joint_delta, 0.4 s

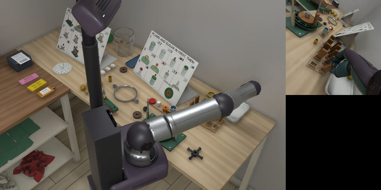R joints 4 83 42 39 -7 75 -105, 647 201 112, 0 0 -100, -44 90 -1, 6, tips 15 37 125, 21 59 126, 3 58 125, -10 40 66, -22 39 59. Torso joints 746. Base. Camera -295 -740 1391, 32 66 -68, 90 -43 1

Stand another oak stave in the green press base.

R527407510583521486563494t500506498i500497499m500497499r500500500l500500500 B500500500
